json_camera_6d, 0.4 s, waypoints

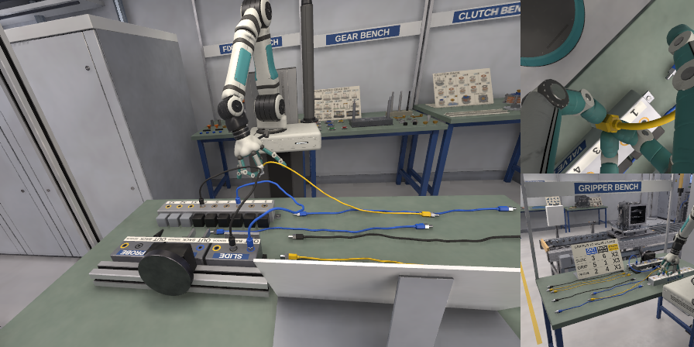R -1 3 865, 39 87 30, -26 41 -87, 11, tips 0 -16 133, 89 -29 146, 7 10 132, -5 11 132, -100 -33 140. Base. Camera 473, -11 -91 -41
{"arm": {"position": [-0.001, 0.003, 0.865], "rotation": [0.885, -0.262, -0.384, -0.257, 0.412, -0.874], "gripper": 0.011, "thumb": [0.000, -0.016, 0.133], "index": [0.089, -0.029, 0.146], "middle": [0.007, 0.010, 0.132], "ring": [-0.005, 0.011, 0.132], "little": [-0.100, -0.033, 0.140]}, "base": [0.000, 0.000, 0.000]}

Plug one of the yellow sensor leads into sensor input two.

{"arm": {"position": [-0.155, 0.006, 0.888], "rotation": [0.824, -0.252, -0.508, -0.386, 0.407, -0.828], "gripper": 0.000, "thumb": [0.000, -0.003, 0.123], "index": [0.089, -0.029, 0.146], "middle": [0.002, 0.002, 0.125], "ring": [-0.002, 0.001, 0.125], "little": [-0.100, -0.033, 0.140]}, "base": [0.000, 0.000, 0.000]}
